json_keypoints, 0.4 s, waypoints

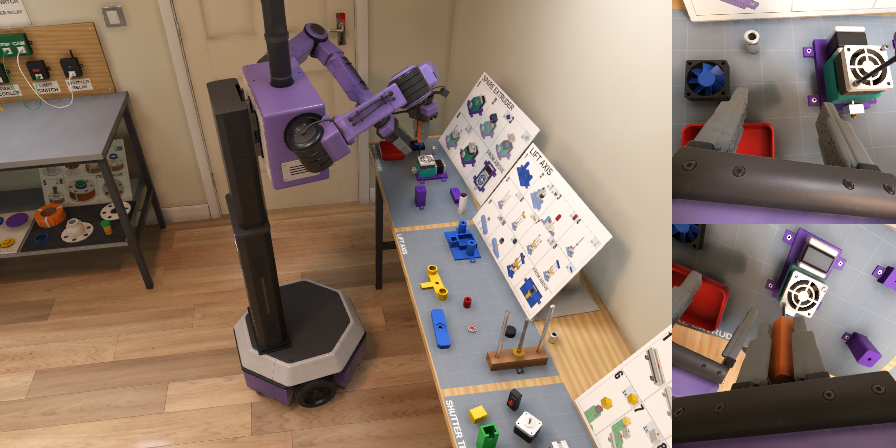R 510 44 153, 0 -1 -100, 39 -92 0, 20. L 497 125 71, 62 -27 -73, -40 -92 0, 70. Base. Camera -204 -1418 1119, 20 74 -64, 95 -30 -5
{"right": {"points": [509.8, 44.5, 273.5, 501.8, 62.3, 153.4, 517.3, 25.2, 153.6]}, "left": {"points": [422.4, 157.1, 158.5, 479.3, 83.5, 70.4, 515.2, 165.8, 70.6]}, "base": [0.0, 0.0, 0.000]}

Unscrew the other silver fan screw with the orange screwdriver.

{"right": {"points": [510.1, 44.2, 272.3, 500.5, 44.3, 152.3, 520.5, 44.3, 152.4]}, "left": {"points": [422.6, 157.1, 158.3, 479.5, 83.5, 70.3, 515.4, 165.8, 70.4]}}
